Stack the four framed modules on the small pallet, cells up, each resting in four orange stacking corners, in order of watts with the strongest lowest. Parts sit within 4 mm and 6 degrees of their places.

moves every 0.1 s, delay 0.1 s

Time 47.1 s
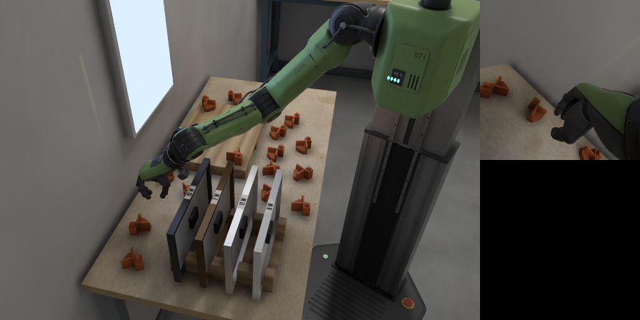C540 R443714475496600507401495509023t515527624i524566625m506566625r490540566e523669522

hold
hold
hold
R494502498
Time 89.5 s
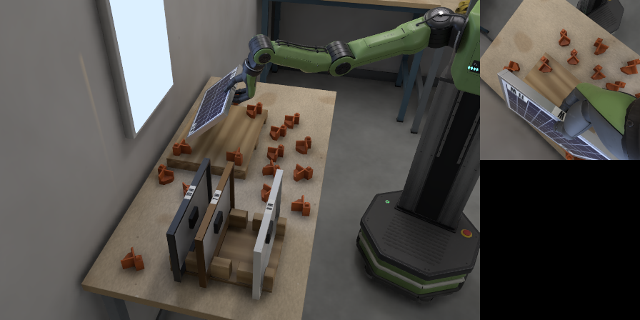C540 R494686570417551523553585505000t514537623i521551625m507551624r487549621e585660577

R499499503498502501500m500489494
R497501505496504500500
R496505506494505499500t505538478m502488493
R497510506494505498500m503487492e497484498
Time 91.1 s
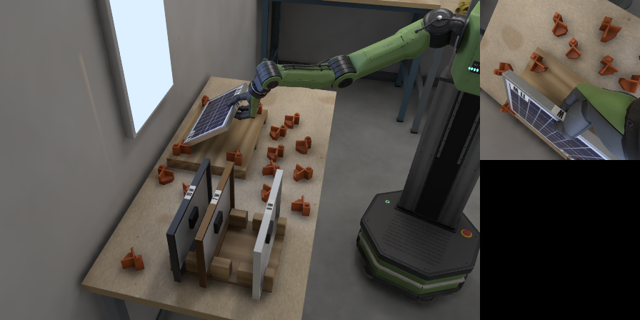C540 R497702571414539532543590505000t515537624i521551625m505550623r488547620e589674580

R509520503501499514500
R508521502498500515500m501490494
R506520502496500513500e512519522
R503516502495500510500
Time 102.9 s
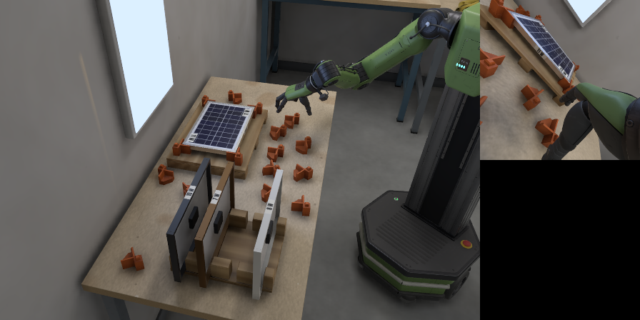C540 R555722595504597525403498523096t515488623i524605624m506606625r490540566e621705629

R501505503t500516501i500489500m500488500
R501505503t500512500i500494499m500488500
R501505502501500499500t500512500i500492499m500488500
R500505502t500514500i500489500m500488500
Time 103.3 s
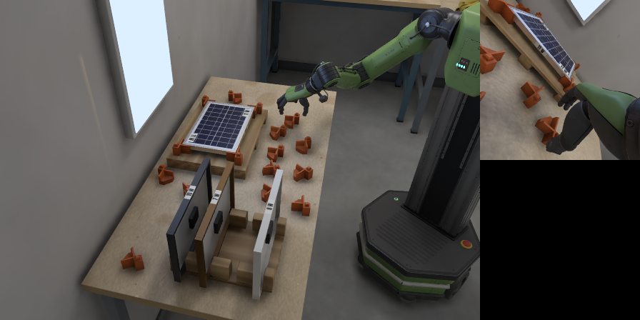C540 R555724596504596526403498523068t515508624i524592626m506591625r490540566e622705631

R500506501t500513500i500489500m500488500
R500506501t500510500i500488500m501488500
R501506501t500509500i500488500m501488500
R501508500t500502500i500488500m500489500
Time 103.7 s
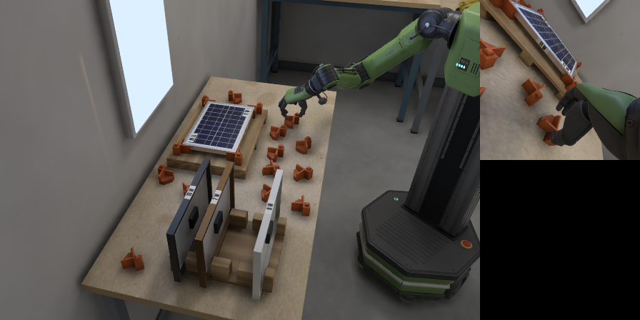C540 R555726597505596527403499523041t515522625i524579626m506577625r490540566e623705631

R500513500499499500500t500503500i500494500m500495500
R500516500t500501500i500499500m500499500
R500511500t501511497i499495498m500496498r500500498
R500504500500500500500t502522493i499489497m499490496r500500497
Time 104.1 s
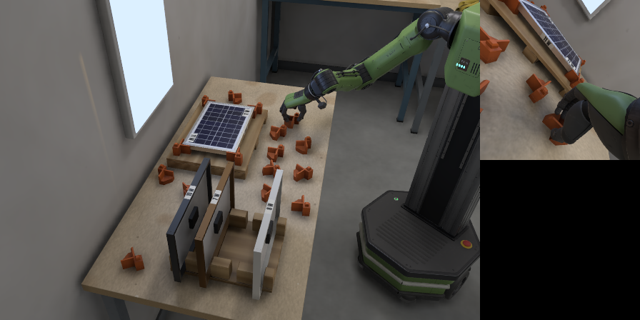C540 R556732597505597525402500522027t515526625i524569626m507568625r490540566e625707632

R500501499t503524492i499488497m499488496r500500497
Rt499491503i501503502m500503502r500500501
R500500500500500500500t499483505i501506502m501508504
Rt499481504i501506501m501509503
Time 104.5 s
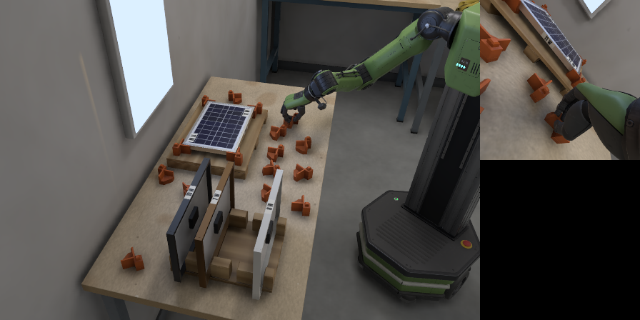C540 R555733597505597525402500522011t516537623i523563625m506562624r490540564e625707632

Rt500494501i500502500m500503501r500500501
hold
Rt500503499m500499499
hold
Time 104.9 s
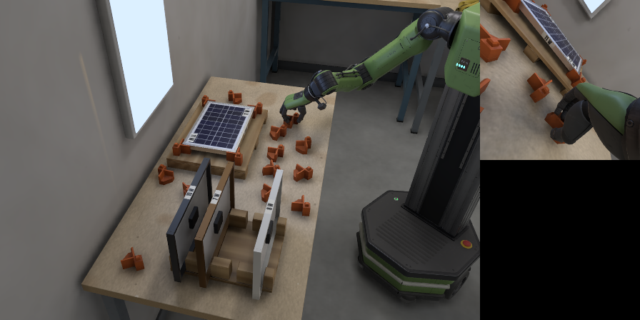C540 R555733597505597525402500522024t515527624i524567625m506567625r490540566e625707632

Rt500501500m500499500
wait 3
R497500502499504500500
R494501504499508499500
hold
R499500501500502500500
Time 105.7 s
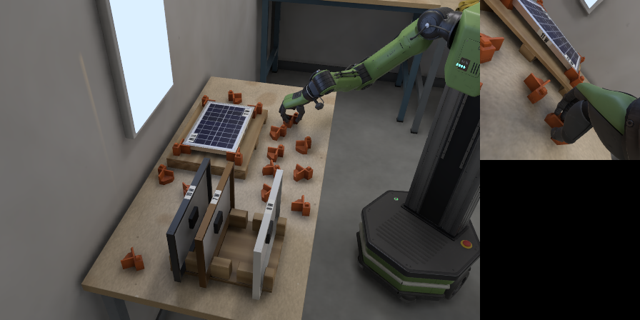C540 R555733597507597524403500526024t515527625i524567625m506566626r490540566e624706631

hold
hold
hold
R500501499t500506500i500495500m500494500
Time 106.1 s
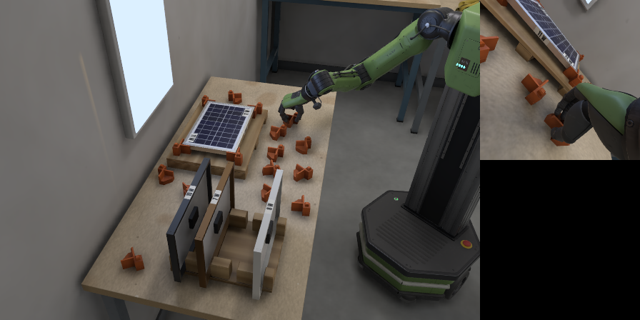C540 R554733598508597524404501529024t515527625i524567625m506566626r490540566e624706631

hold
R500501500i500495500m500494500
R500501500500500500500t500505500i500495500m500494500
R500502500t500505500i500495500m500494500
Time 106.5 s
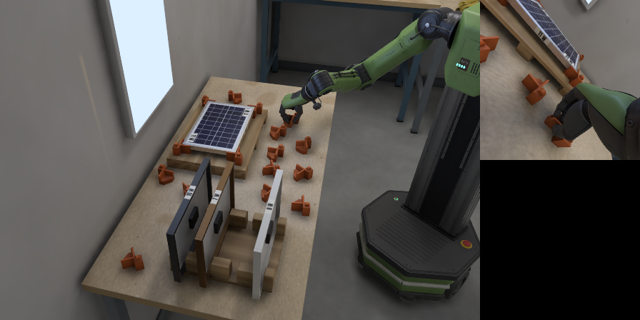C540 R554733598508597523404501529013t515533625i524562625m506560626r490540566e624706631

Rt500501500i500494500m500494500
R501503500i500493499m500494499
R501504500t500500499i500492499
R500505500i499492499
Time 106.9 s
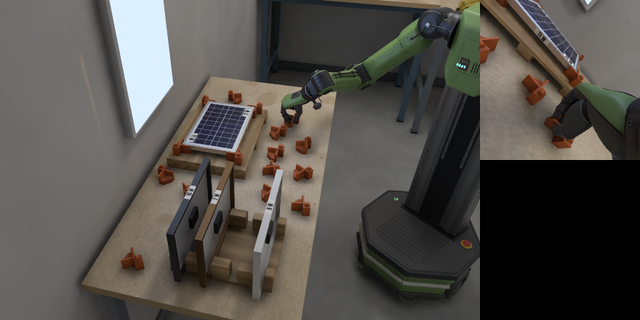C540 R554733598507597523404500529008t515533625i524558626m506553626r490540566e624706631

Rt501508498i499497499
R501504500t502516496i498495498m499496498r500500498
R501502501t503523493i498491496m499492496r500500497
R501495501t503523492i497489495m499491495
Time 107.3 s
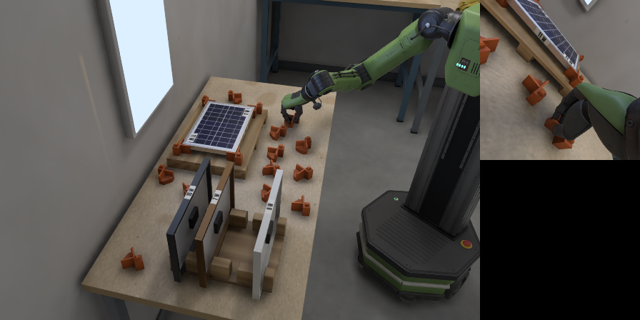C540 R554733598507597523404500529004t514534625i524555626m506551625r490540565e624706631

R499485500501500500500i498491496m499489494r500500497
R492474499502500501500r500500497
R482467499502500501500t501520493
R470463499r500500497
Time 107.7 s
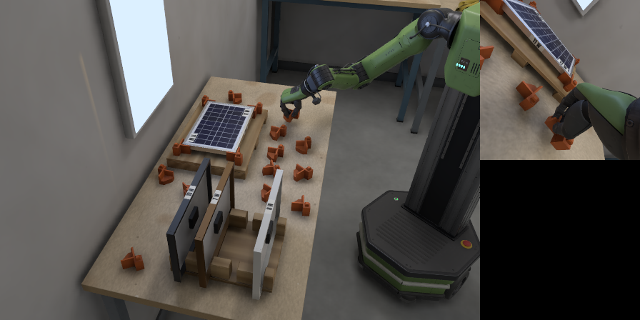C540 R551725598507597525404499529002t515535624i523554625m504551625r490540561e621705630

R460462499501499501500
R456461499500498500500
R457462501499498500500r500501498
R460469502498498500500
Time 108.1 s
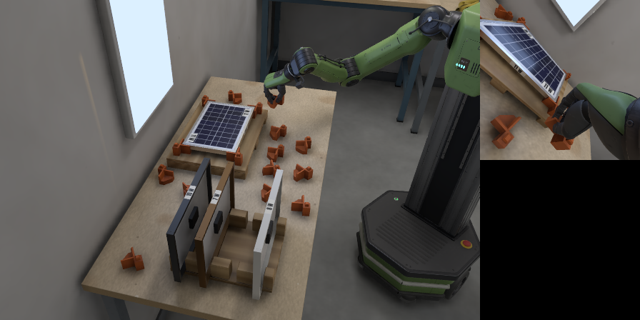C540 R536711597507596526404499528002t514535624i523554625m504551625r490540559e608696621

R464479503498497500500
R471491502t501520493r500501499
R479499501499498500500
R489503500
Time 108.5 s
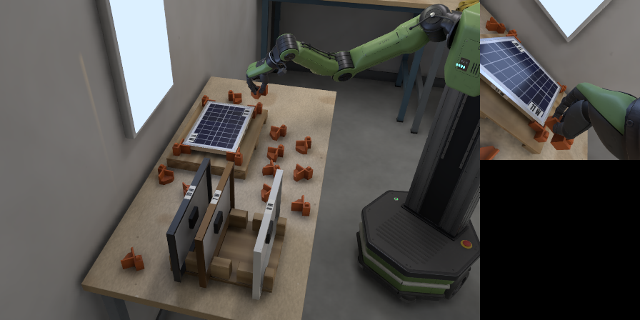C540 R521701598507597523403501525002t514535624i523554625m504551625r490542557e599686614

R497502500500500501500t500520493r500501499
R500501500
hold
Ri498492497m501488493
